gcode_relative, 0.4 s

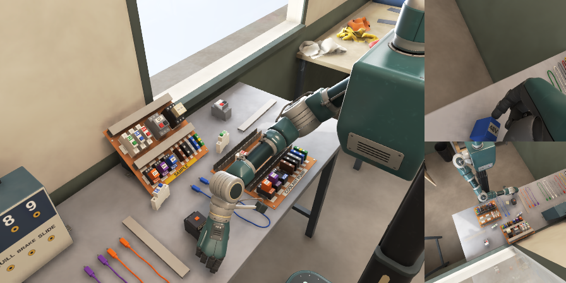R 278 309 32, 16 9 -98, -52 86 -1, 21, tips 15 21 124, 15 72 125, 7 43 74, -10 40 66, -21 39 59. Base. Camera -51 660 883, 51 -56 -65, -75 -66 -3

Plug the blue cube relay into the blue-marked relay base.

G91 G1 X0.2 Y0.5 Z-1.0 A0.0 B0.0 C0.0 S16.9
M100 (thumb) 0.2 4.4 0.0
M100 (index) 0.0 -3.8 0.0
